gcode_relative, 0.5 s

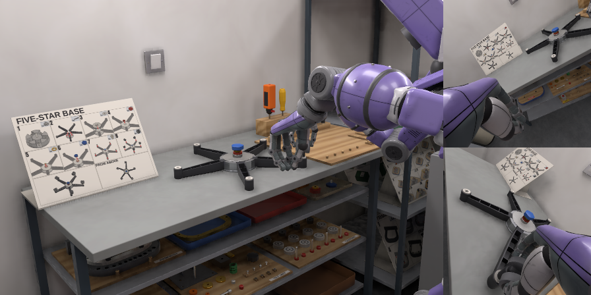R 556 -253 90, 2 -1 -100, 95 32 1, 43, tips 15 17 124, 24 75 126, 7 76 125, -10 43 56. L 380 338 222, 0 0 -100, -97 24 0, 0, tips 14 -41 123, 22 -50 125, 4 -50 125, -13 -51 122. Base. Camera 17 1322 582, 46 -84 -29, -88 -47 -4

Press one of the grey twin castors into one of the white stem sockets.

T1 G91 G1 X-0.9 Y2.4 Z-0.2 A0.0 B0.0 C0.0 S28.7
